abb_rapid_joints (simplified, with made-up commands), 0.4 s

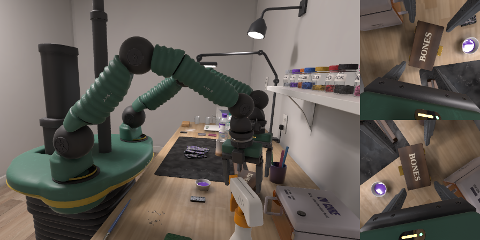R joints -1 33 17 89 -3 51 -55, 556 -50 72, 10 15 -98, 95 -32 5, 87. L joints 2 46 21 68 -11 67 -91, 599 75 70, 1 -10 -99, -95 32 -4, 87. Torso joints 477. Base. Camera 504 -711 407, -23 95 -20, 97 24 2
T_ROB_R: MoveAbsJ [-0.9,33.4,17.1,88.6,-3.3,51.3,-55.0], v10, fine, tool0;
T_ROB_R: g_MoveTo 87.0;
T_ROB_L: MoveAbsJ [1.8,45.8,21.4,68.0,-10.7,66.6,-91.4], v10, fine, tool0;
T_ROB_L: g_MoveTo 86.9;
Set_torso [477.1];
Set_base [0.0,0.0,0.0];

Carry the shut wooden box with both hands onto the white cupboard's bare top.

T_ROB_R: MoveAbsJ [-1.5,39.4,17.0,87.4,-3.5,48.6,-55.5], v150, fine, tool0;
T_ROB_L: MoveAbsJ [0.4,50.0,20.3,68.4,-11.6,64.1,-90.0], v150, fine, tool0;
Set_base [-0.1,-0.1,0.0];
